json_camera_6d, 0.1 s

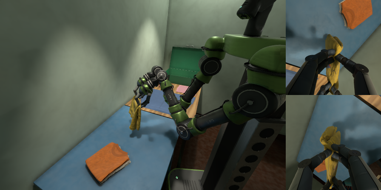R -29 12 1001, -28 87 40, 93 15 33, 0, tips 0 -12 143, 12 3 147, -12 2 146. L -12 67 894, -29 87 40, -95 -19 -26, 0, tips 0 13 144, 12 -4 146, -12 -3 146. Base. Camera 742, 2 -89 -46
{"right": {"position": [-0.029, 0.012, 1.001], "rotation": [-0.226, -0.466, 0.856, 0.932, 0.153, 0.329], "gripper": 0.000, "thumb": [0.000, -0.012, 0.143], "index": [0.012, 0.003, 0.147], "middle": [-0.012, 0.002, 0.146]}, "left": {"position": [-0.012, 0.067, 0.894], "rotation": [0.148, 0.453, -0.879, -0.946, -0.195, -0.260], "gripper": 0.000, "thumb": [0.000, 0.013, 0.144], "index": [0.012, -0.004, 0.146], "middle": [-0.012, -0.003, 0.146]}, "base": [0.000, 0.000, 0.000]}

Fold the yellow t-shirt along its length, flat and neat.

{"right": {"position": [-0.034, 0.015, 0.993], "rotation": [-0.310, -0.448, 0.838, 0.909, 0.118, 0.399], "gripper": 0.000, "thumb": [0.000, 0.013, 0.130], "index": [0.012, -0.019, 0.134], "middle": [-0.012, -0.018, 0.134]}, "left": {"position": [-0.004, 0.070, 0.890], "rotation": [0.251, 0.444, -0.860, -0.926, -0.149, -0.347], "gripper": 0.000, "thumb": [0.000, -0.014, 0.129], "index": [0.012, 0.018, 0.134], "middle": [-0.012, 0.017, 0.134]}, "base": [0.000, 0.000, 0.000]}
